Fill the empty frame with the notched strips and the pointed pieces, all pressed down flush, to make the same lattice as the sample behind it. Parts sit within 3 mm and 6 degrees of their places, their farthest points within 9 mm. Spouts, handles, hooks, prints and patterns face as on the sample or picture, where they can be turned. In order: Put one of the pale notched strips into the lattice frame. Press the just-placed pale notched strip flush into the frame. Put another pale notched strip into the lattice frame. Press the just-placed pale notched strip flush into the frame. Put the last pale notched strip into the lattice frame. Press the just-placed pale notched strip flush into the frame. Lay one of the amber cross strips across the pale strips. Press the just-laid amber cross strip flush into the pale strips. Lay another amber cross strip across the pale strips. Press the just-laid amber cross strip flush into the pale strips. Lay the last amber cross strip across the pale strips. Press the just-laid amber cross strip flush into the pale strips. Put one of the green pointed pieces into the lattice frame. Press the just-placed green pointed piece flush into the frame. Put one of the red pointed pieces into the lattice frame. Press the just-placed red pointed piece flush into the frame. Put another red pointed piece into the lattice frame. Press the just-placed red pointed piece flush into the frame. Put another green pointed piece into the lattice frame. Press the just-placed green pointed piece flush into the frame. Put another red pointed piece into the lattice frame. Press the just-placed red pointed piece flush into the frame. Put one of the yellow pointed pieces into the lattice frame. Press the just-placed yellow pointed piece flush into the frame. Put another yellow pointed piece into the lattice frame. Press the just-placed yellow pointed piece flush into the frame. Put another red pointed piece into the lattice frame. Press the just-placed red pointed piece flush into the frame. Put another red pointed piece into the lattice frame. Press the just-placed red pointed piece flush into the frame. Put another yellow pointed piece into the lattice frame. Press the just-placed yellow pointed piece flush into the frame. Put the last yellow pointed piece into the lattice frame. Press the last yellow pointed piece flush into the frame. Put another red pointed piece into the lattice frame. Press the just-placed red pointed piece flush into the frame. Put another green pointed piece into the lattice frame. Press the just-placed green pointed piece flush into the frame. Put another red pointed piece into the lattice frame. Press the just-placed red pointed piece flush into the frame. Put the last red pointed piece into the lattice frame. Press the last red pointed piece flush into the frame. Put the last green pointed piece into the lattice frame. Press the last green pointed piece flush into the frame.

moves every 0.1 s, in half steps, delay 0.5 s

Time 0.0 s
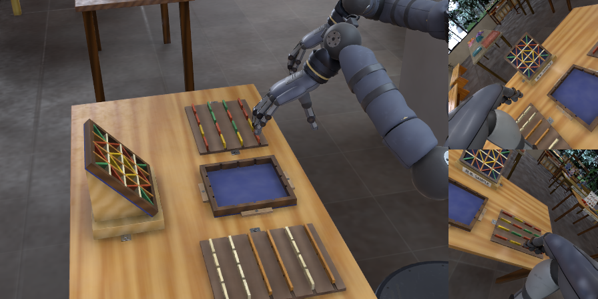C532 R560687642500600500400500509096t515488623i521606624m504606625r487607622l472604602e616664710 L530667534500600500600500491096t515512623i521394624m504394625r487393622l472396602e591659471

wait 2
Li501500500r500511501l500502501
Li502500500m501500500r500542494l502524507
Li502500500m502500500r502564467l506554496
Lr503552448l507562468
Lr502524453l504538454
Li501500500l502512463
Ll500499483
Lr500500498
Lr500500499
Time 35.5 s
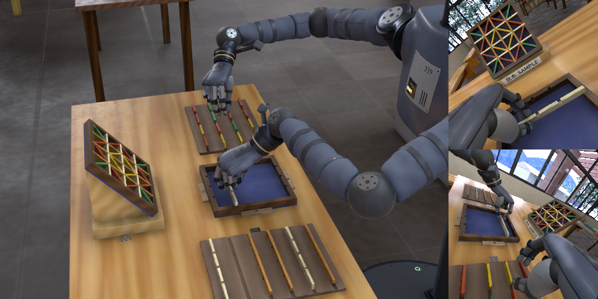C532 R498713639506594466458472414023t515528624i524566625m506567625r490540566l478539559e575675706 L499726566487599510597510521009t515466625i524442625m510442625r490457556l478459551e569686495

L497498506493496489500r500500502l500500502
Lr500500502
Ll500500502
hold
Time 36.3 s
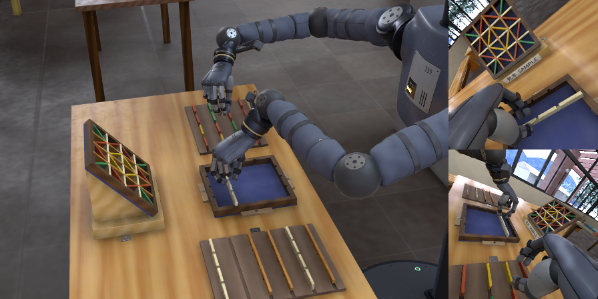C532 R498713639506594466458472414023t515528624i524566625m506567625r490540566l478539559e575675706 L499723568500600500597500525013t515467625i524440626m507439625r490460565l478460558e564682504

L500508500t500495500i500505500m500505500
L500514500t500498499i500502499m500501499
L500520500t500491497i499505498m499504498r500500499l500500499
L500524500t502482493i497510496m499508496r500500497l500500497
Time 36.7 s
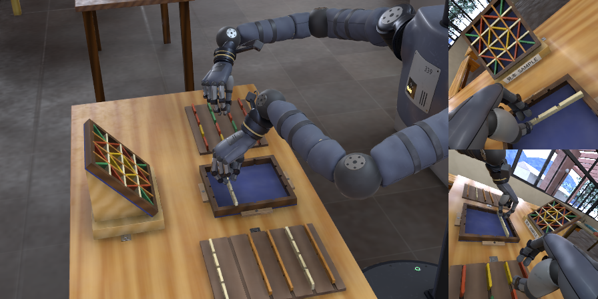C532 R498713639506594466458472414023t515528624i524566625m506567625r490540566l478539559e575675706 L499723568500600500597500525005t515463625i524444626m507443625r490460566l479461560e564682504

L502530500t501487496i498505498m499505498
L500534498t501492498i499502499m500502500r500500497
L500534498t502491497i499503499m500502499r500499498l500499498
L502528498t502492498i500502499
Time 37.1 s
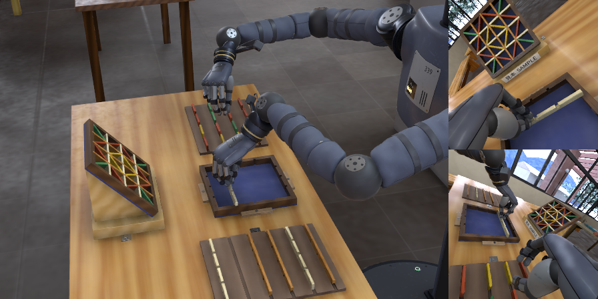C532 R498713639506594466458472414023t515528624i524566625m506567625r490540566l478539559e575675706 L499725568500600500597500525000t515459625i524449626m507447625r490460566l479461560e564683504

hold
hold
L500512498500500500500i500501500l501500501
L500498500t501498499i501496501m500498500r500500501e498492496
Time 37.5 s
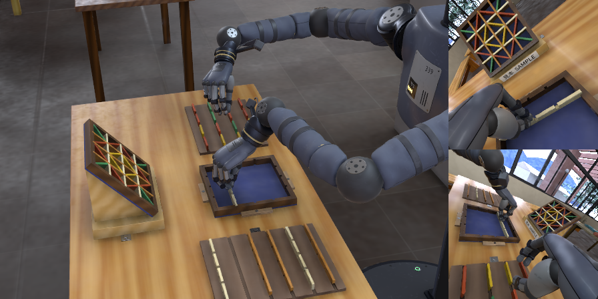C532 R498712639506594466458472414023t515528624i524566625m506567625r490540566l478539559e575675706 L498728568499600501597501524000t514458624i523451625m506449624r490460563l479461557e565684504

L500484500500500500500t501508500i500493500m500491501r500500502l500500502
L503470494t501514500i500489499m500488500
L517462467t500515501i501486500m500488501r500500502l500500502
L534466437t500510500i500488500r500500502
L543480415
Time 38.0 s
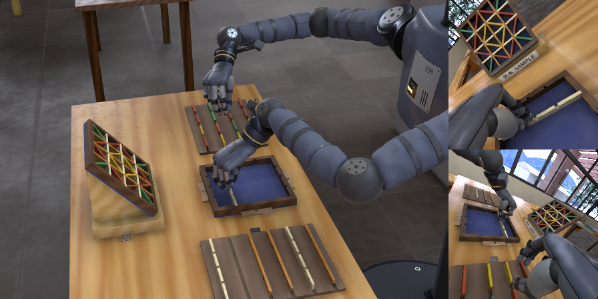C532 R498713639506594466458472414023t515528624i524566625m506567625r490540566l478539559e575675706 L498728568498600501597501524000t514457625i524450626m506448624r490459562l479460556e565685504

L548494408r500501501l500501501e546494410
L550500406
L552498406
L552500406
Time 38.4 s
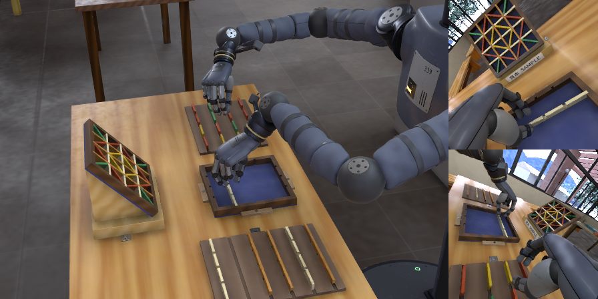C532 R498713639506594466458472414023t515528624i524566625m506567625r490540566l478539559e575675706 L502721562498600501597502524021t515471625i524436626m506435625r490459565l479460558e567682496

L550500406498500498500
L550500406e579480427
L550500408500502498500e586474429
L550500406e592476438
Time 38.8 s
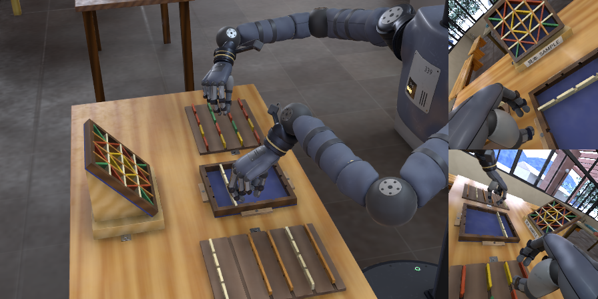C532 R497713639507594466458472414023t515528624i524566625m506567625r490540566l478539559e575675706 L512720543498600501597502525024t515473624i524434625m506434626r490460566l478461559e575681481

L548500406500500498500e595474444
L546502410
L543508421
L529520448
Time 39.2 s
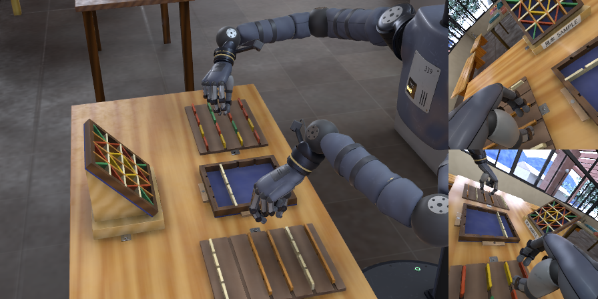C532 R497713639506594466458472414023t515528624i524566625m506567625r490540566l478539559e575675706 L524720520499600500597501524024t515473624i524434625m506434626r490460566l478461559e597678460

L512528477
L503520494
hold
L500500500
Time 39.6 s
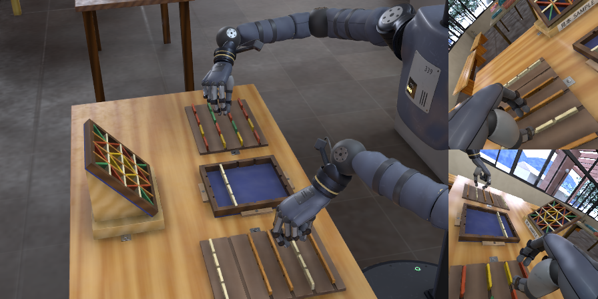C532 R498713639507594466458472414023t515528624i524566625m506567625r490540566l478539559e575675706 L534721502499600500597501524024t515473624i524434625m506434626r490460566l478461559e613673451

hold
L500502500t500495500i500504500m500505500
L500514502i500505500
L500526502498500498500t500495500i500505500m500506500
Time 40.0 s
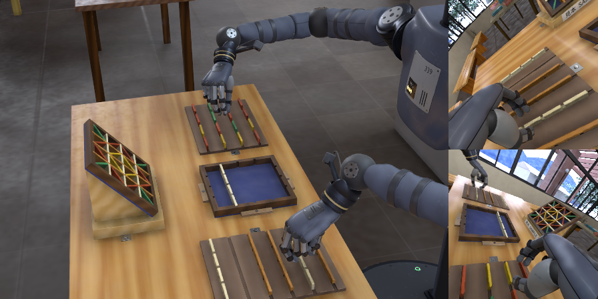C532 R497713639507594466458472414023t515528624i524566625m506567625r490540566l478539559e575675706 L536725497499600500597501524024t515473624i524434625m506434626r490460566l478461559e621672448

L500528500t500495500i500506500m500506500
L502522500t500496500i500505500m500506500
L502512500t500496500i500506500m500506500
L500504500t500496500i500506500m500506500
